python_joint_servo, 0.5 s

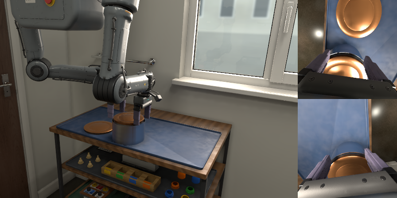R joints -17 0 -7 106 -21 -89 -64, 316 -164 127, -1 4 -100, -100 -2 1, 94. L joints 1 2 -50 91 17 -93 -55, 312 -12 129, -1 5 -100, 100 3 -1, 94. Torso joints 702. Base. Camera -654 -726 576, 84 46 -29, 49 -87 3
right.servo_j([-0.304, 0.000, -0.121, 1.853, -0.362, -1.553, -1.115])
right.gripper.move(0.094)
left.servo_j([0.021, 0.042, -0.877, 1.595, 0.303, -1.626, -0.965])
left.gripper.move(0.094)
torso.move(0.702)
base.move(0.000, 0.000, 0.000)

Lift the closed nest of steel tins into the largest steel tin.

right.servo_j([-0.313, -0.063, -0.028, 1.836, -0.404, -1.527, -1.189])
left.servo_j([-0.032, 0.048, -0.815, 1.636, 0.280, -1.578, -1.002])
